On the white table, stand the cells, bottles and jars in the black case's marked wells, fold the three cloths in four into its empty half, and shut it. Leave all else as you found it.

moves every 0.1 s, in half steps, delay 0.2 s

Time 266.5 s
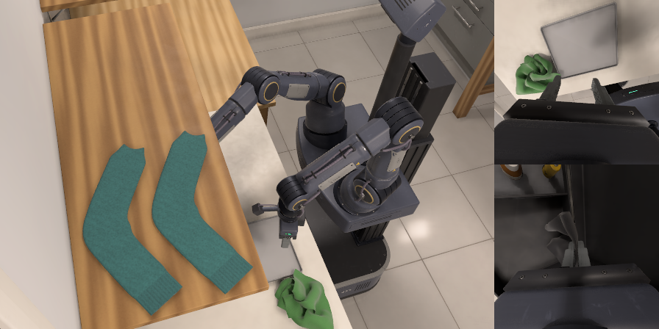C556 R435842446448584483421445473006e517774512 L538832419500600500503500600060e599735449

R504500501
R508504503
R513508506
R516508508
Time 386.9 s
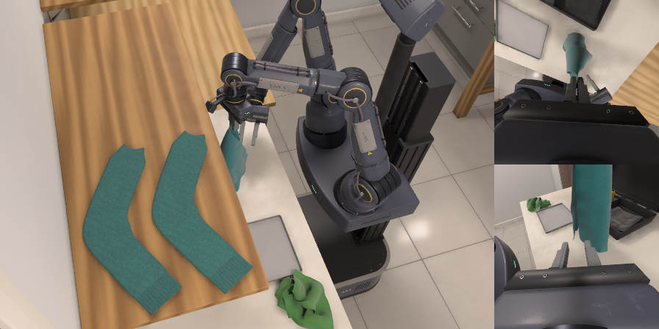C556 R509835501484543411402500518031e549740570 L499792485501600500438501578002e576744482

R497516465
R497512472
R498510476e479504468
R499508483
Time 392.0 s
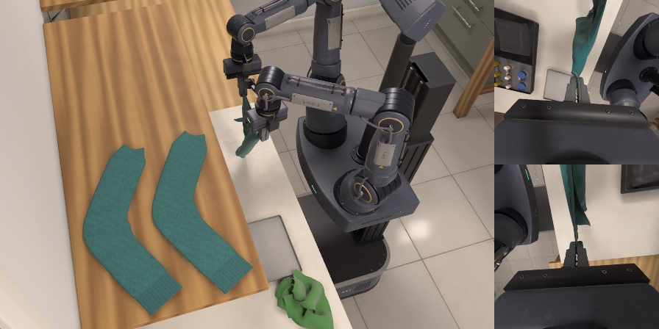C556 R505802530504599485405500470002e567740583 L521794477499600503589500546002e598735455

R505478504509498503500 L512500496500514500500
R505482504506500502500 L509500497500510500500
hold
R502496501502498501500
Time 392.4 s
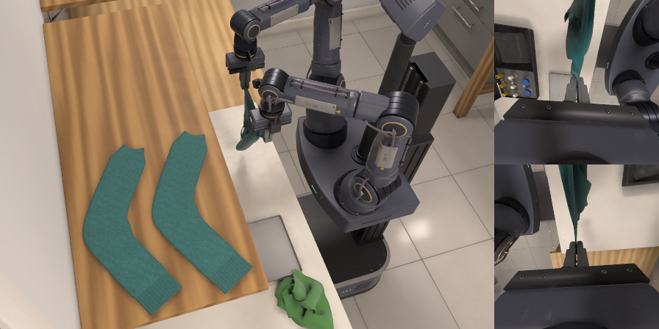C556 R505796531502600493405500469002e566739583 L523794477499600503594500533002e599735453

hold
hold
hold
R503498503 L505498497
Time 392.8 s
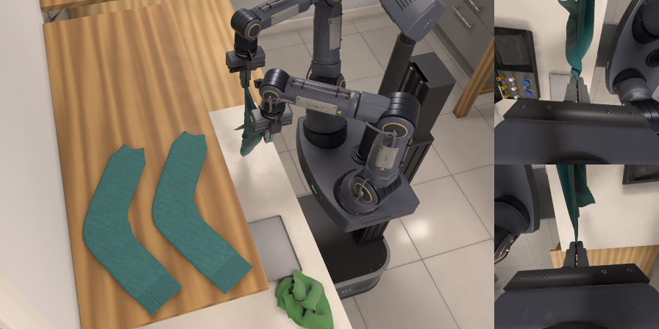C556 R506795531502600495405500468002e566739582 L524795477499600503595500532002e599735453

R503498505 L506498496
R500500506 L504500493
R500500506 L505500491
R503498497 L502498501
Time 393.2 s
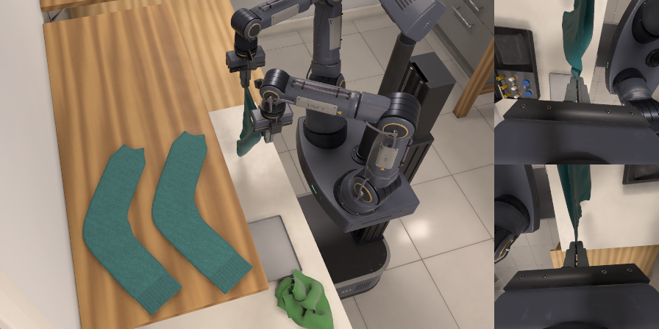C556 R506795531502600495405500468002e566739583 L524795477499600504595500532002e600735452

hold
hold
hold
hold
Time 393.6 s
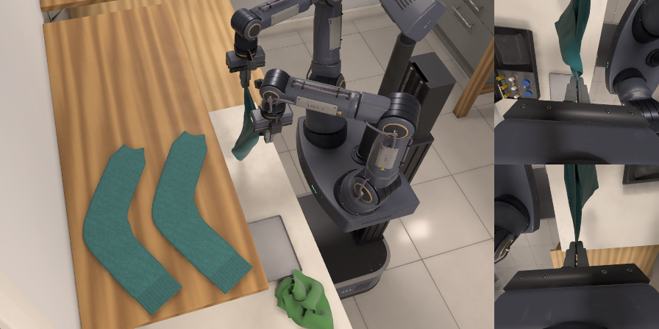C556 R506795531502600495405500468002e566739582 L524795477499600503595500532002e599735453

hold
hold
hold
hold
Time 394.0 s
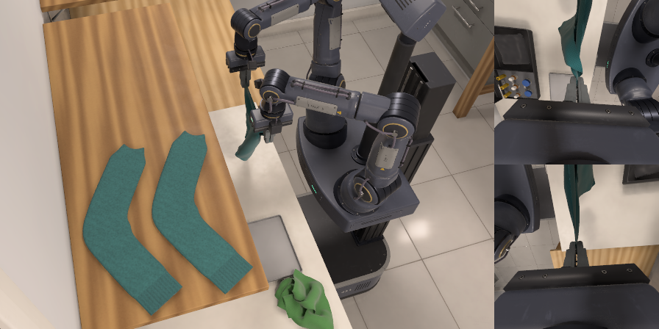C556 R506795531502600495405500468002e566739583 L524795477499600503595500532002e599735453

hold
hold
hold
hold
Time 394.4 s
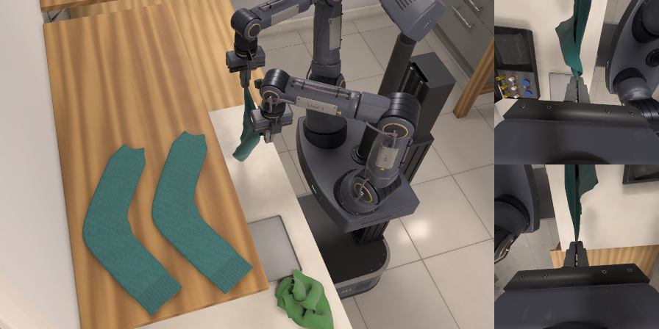C556 R506795531502600495405500468002e566739583 L524795477499600503595500532002e599735453

hold
hold
hold
hold
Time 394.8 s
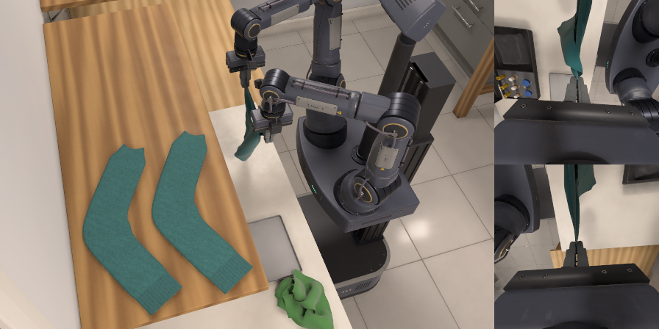C556 R506795531502600495405500468002e566739582 L524795477499600503595500532002e599735453

hold
hold
hold
hold
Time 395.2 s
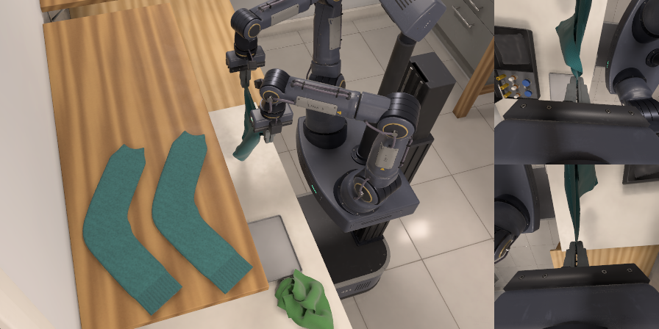C556 R506795531502600495405500468002e566739582 L524795477499600503595500532002e599735453

hold
hold
hold
hold
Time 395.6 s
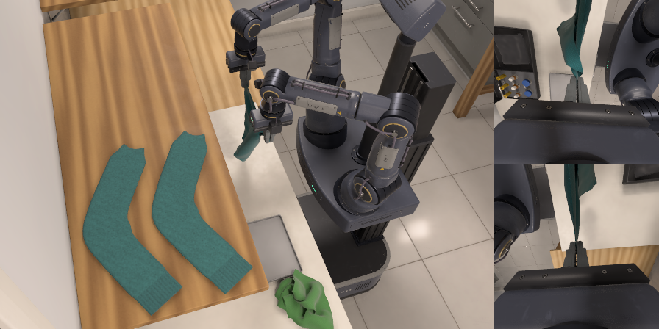C556 R506795531502600495405500468002e566739582 L524795477499600503595500532002e599735453

hold
R499492497500504500500 L499504504502500501500
R494482492500510500500 L496508507506500502500
R492474485502516501500 L492512512508500503500
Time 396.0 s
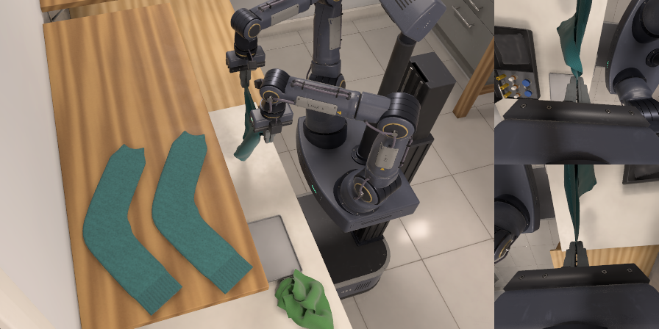C556 R505795531501600495405500469002e566739582 L523795477499600504595500532002e599735453

R488466479502520501500 L487514515511500504500
R483458475502524501500 L483518520513502504500
R482452473500528500500 L480522523516502508500
R485456476500526500500 L482520521515500507500
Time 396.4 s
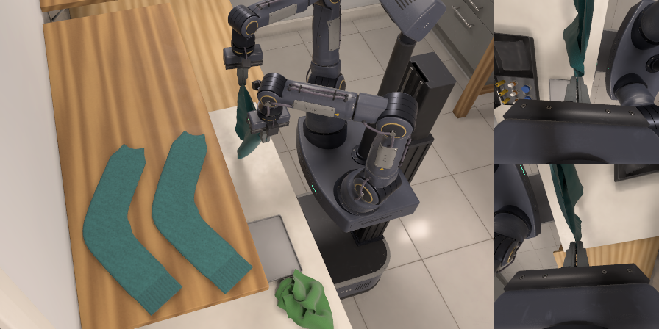C556 R502788527501600496401500483002e563738577 L520798480497599512595499532002e598735453

R488462479502522501500 L486516516513500504500
R491472484502516501500 L489510513511500504500
R493480489500512500500 L492508510507500504500
R497488495
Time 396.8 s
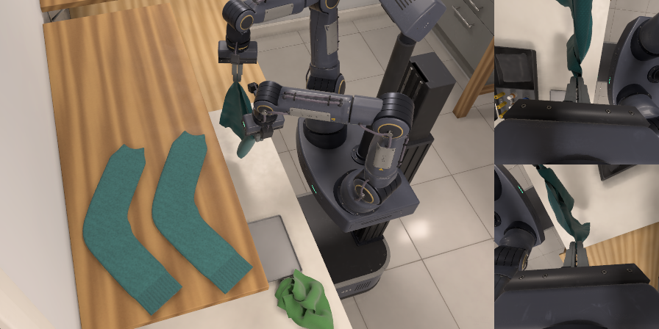C556 R499780522500600497400500499002e560737570 L516802484493597521595499532002e596735453

R501496498500502500500
hold
hold
L502500501502500501528
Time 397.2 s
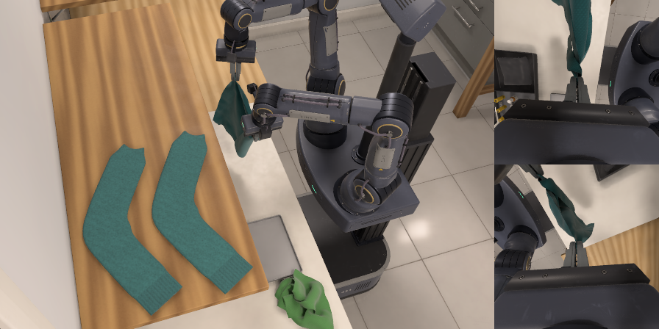C556 R498778522500600496400500503002e560737569 L516803485492597522595500532002e596735453

hold
L503498499500500500500
hold
L502498501
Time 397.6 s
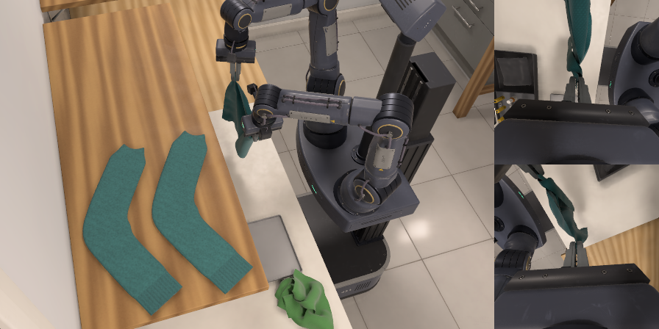C556 R498778522500600496400500503002e560737569 L516803485492597523595500532019e596735452

hold
hold
hold
hold
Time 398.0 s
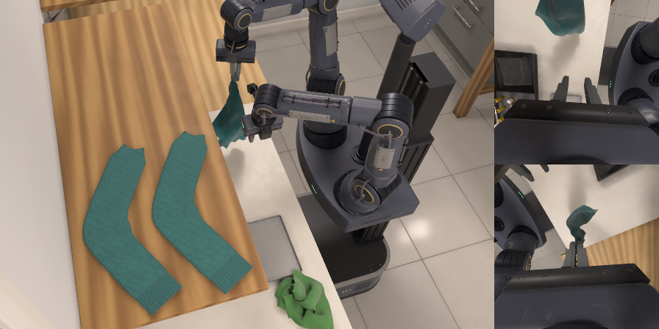C556 R498778522500600496400500503002e560737569 L516803485492597523595500532030e596735452

hold
L502500501
hold
hold
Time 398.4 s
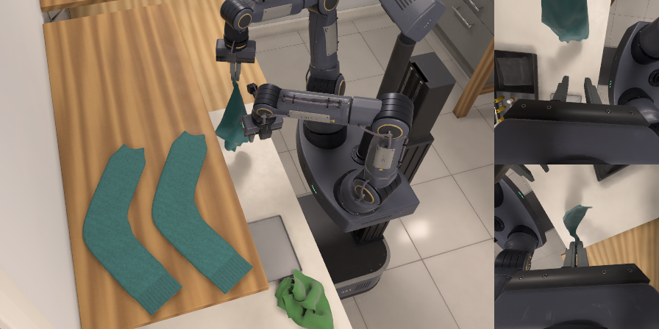C556 R498778522500600496400500503002e560737569 L516803485492597523595500532030e596735452

hold
R503498499500506500500
R501496498500512500500 L503500499
R499496497500518500500 L501502496502500501500
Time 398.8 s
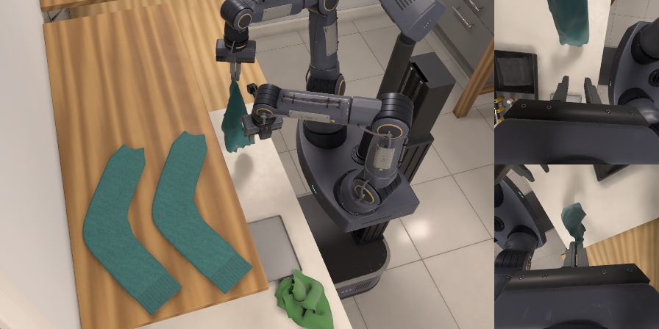C556 R498778521500600496400500504002e560737569 L516803485492597523595500532030e596735452

R499496497500522500500 L501504496
R499496496500528500500 L502504494504500501500
R499496496500532500500 L502504494
R499496496501534498500 L503506492502500501500
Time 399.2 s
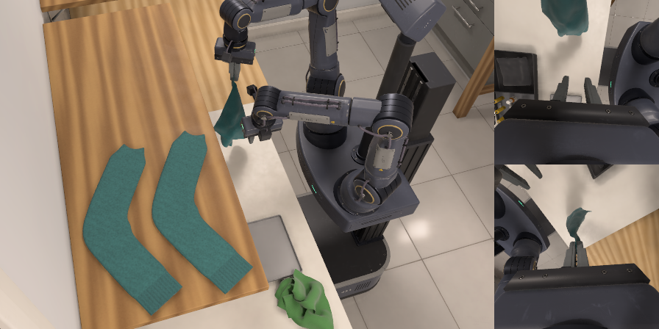C556 R497778521500600497402500520002e559737568 L516804484492597524595500532030e596735452

R497496495501534498500 L502506494502500501500
R498496493500534500500 L500504494504500501500
R500496494500534500500 L500504494504500501500
R499494496500536500500 L502506494504500501500
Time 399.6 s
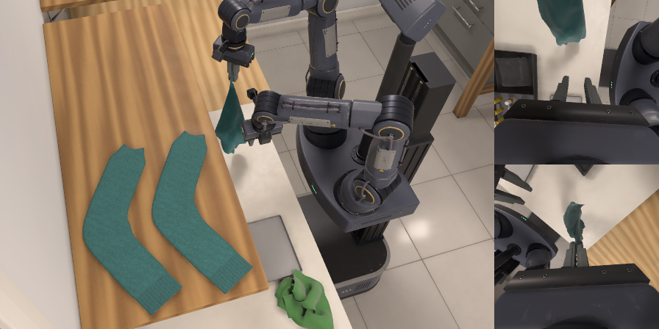C556 R496777520500600497410501544002e559737566 L515805483491596526595500532030e596735451

R497494497500534500500 L502506494504500501503
R497494495500534500500 L502506494
R497496495501534498500 L500504494501500503500
R497496495501536498500 L500504494503500503500
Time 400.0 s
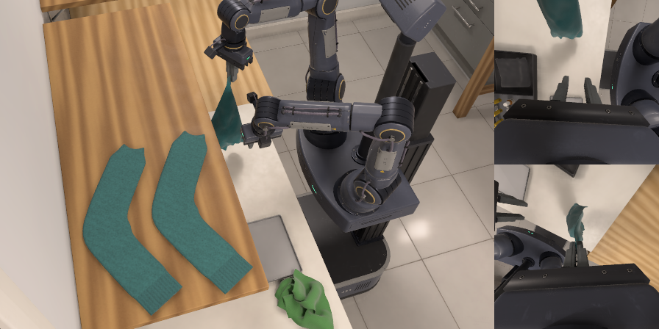C556 R495776519499600497425501566002e558737564 L515807481491595529595500532030e596736450

R497496495500534500500 L503506492
R499496496500534500500 L502506494502500501500
R499496496500534500500 L502504494504500501500
R497494495500534500500 L502504494
